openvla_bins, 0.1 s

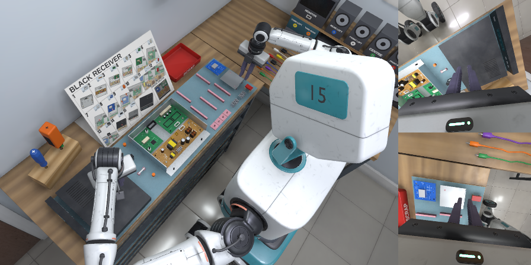R 212 -269 1357, -14 48 87, 77 60 -21, 18. L -278 174 973, -18 41 89, -85 40 -35, 19. Base. Camera 1109, 14 -48 -87

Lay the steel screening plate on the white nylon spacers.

127 131 133 128 128 128 36 128 128 128 128 128 128 37 128 128 128
